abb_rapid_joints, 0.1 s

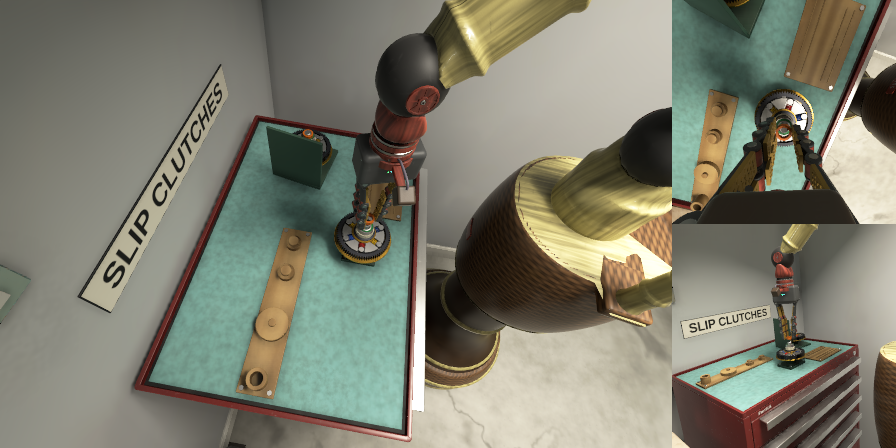R joints -26 0 33 102 -1 45 87, 463 211 127, 1 -1 -100, -87 -50 0, 22. Torso joints 310. Camera 452 542 609, 11 -51 -85, -94 -33 8
MoveAbsJ [-26.1,-0.1,32.8,102.2,-0.7,44.8,86.7], vmax, fine, tool0;
g_MoveTo 21.9;
Set_torso [310.0];

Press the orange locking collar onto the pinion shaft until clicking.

MoveAbsJ [-26.0,0.1,33.0,102.3,-0.4,44.5,86.5], vmax, fine, tool0;
g_MoveTo 12.3;
